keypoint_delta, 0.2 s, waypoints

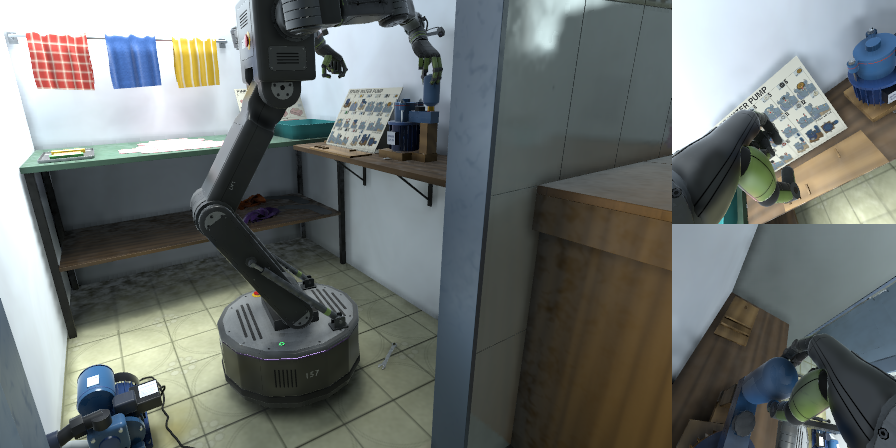R 330 -17 1505, 0 100 -1, 30 -1 -95, 51, tips 13 14 124, 23 83 125, 5 78 125, -10 43 56, -22 42 51. L -5 -37 1764, 0 100 0, -86 0 -51, 20, tips 17 -23 106, 17 -71 107, 6 -44 74, -9 -40 66, -22 -39 60. Base. Camera 1027, -1 32 95, 100 3 0

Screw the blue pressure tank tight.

R501499501501500509506498489t501492500i500507500m500508500r500499501l500499501 L500500500504500502496500498t500500500m500500500r500500500l500500500 B500500500
